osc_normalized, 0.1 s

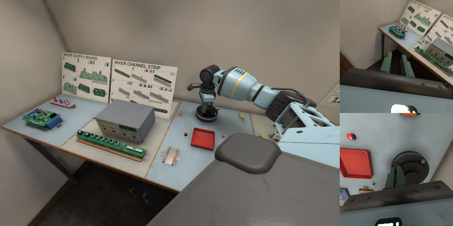R 468 -561 79, -1 -1 -100, 78 -62 0, 4. L 551 350 263, 85 -34 -41, -37 -93 0, 25. Base. Head -40 40. Camera 154 -55 533, 59 -49 -64, -64 -76 0

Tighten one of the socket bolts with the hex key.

[-0.003, 0.001, 0.000, -0.003, -0.005, -0.294, 0.99, 0.000, 0.000, 0.000, 0.000, 0.000, 0.000, 0.54, 0.000, 0.000, 0.000, 0.000, 0.000]
